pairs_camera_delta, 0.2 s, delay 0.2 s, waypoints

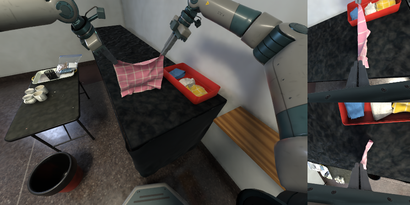R 57 -285 633, -49 51 70, 24 86 -45, 2. L -199 -210 560, 27 28 92, 48 79 -38, 2. Base. Head -6 46. Camera 523, 0 -69 -72

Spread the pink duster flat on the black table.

R: position x=+19 y=+58 z=-4 rotation rx=-0.6 ry=+0.2 rz=+0.2 grip=-2 | L: position x=+19 y=+59 z=-4 rotation rx=-0.6 ry=+0.8 rz=+0.7 grip=+2 | base forward=+0 left=+0 turn_left=+0.0
